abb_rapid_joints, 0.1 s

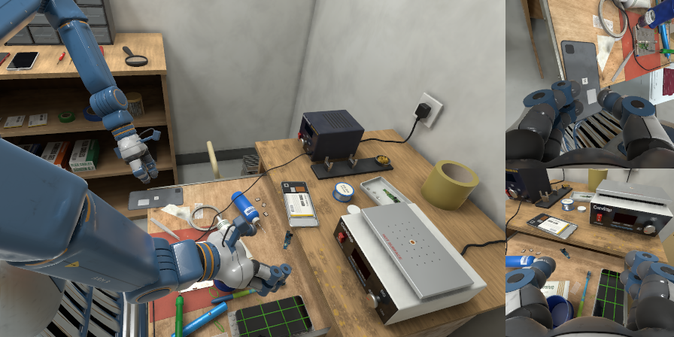R joints 15 45 -1 119 -23 -47 75, 587 -194 179, 88 22 -42, 24 -97 0, 85, tips 0 -55 116, 15 53 117, -16 53 117. L joints 62 49 32 133 29 -3 15, 363 186 69, 31 -54 -78, -13 -84 52, 18, tips 0 21 116, 15 -20 117, -15 -20 117. Torso joints 123. Camera 450 -478 660, 25 71 -66, 96 -26 8
T_ROB_R: MoveAbsJ [14.6,45.0,-0.7,119.2,-23.4,-47.2,75.1], vmax, fine, tool0;
T_ROB_R: g_MoveTo 85.4;
T_ROB_R: Set_thumb [0.0,-54.8,115.8];
T_ROB_R: Set_index [15.3,53.1,117.1];
T_ROB_R: Set_middle [-15.5,53.4,117.3];
T_ROB_L: MoveAbsJ [61.6,49.1,32.3,132.7,29.4,-2.9,14.8], vmax, fine, tool0;
T_ROB_L: g_MoveTo 18.3;
T_ROB_L: Set_thumb [0.0,21.2,115.9];
T_ROB_L: Set_index [15.2,-19.9,117.5];
T_ROB_L: Set_middle [-15.1,-19.6,117.5];
Set_torso [123.2];

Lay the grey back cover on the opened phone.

T_ROB_R: g_MoveTo 85.6;
T_ROB_R: Set_thumb [0.0,-54.9,115.7];
T_ROB_R: Set_index [15.3,53.3,117.1];
T_ROB_R: Set_middle [-15.4,53.4,117.3];
T_ROB_L: MoveAbsJ [62.3,49.7,27.4,126.3,28.4,13.2,14.3], vmax, fine, tool0;
T_ROB_L: g_MoveTo 18.6;
T_ROB_L: Set_thumb [0.0,20.8,115.3];
T_ROB_L: Set_index [15.2,-19.9,117.0];
T_ROB_L: Set_middle [-15.9,-19.5,117.1];
